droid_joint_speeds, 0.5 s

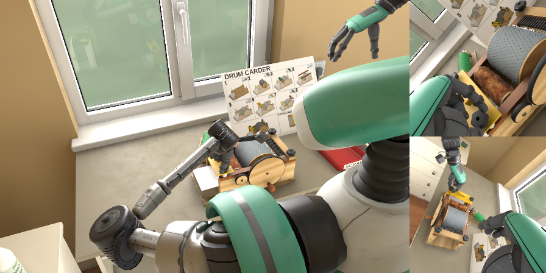R joints 91 53 -40 70 104 -113 -45, 477 -335 1280, -1 1 -100, 28 96 1, 96, tips 15 -12 123, 21 106 124, 4 106 125, -13 107 122, -28 104 102. L joints 59 41 -61 118 40 -82 50, 472 71 995, 0 2 -100, -96 27 1, 6, tips 4 -33 125, 25 -63 126, 7 -44 74, -10 -42 66, -22 -39 60. Torso joints 316. Base. Camera -216 330 1655, 77 -23 -59, -32 -95 -5

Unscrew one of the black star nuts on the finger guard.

[0.00, 0.00, 0.00, 0.00, 0.00, 0.00, 0.00, 0.00, 0.000, 0.000, 0.000, 0.000, 0.000, 0.000, 0.000, 0.000, 0.000, 0.000, 0.000, 0.000, 0.000, 0.000, 0.000, 0.00, 0.00, 0.00, 0.00, 0.00, 0.00, 0.00, 1.00, 0.011, 0.003, -0.002, -0.013, -0.004, 0.001, 0.000, 0.000, 0.000, 0.000, 0.000, 0.000, 0.000, 0.000, 0.000, 0.000, 0.000, 0.000, 0.000]
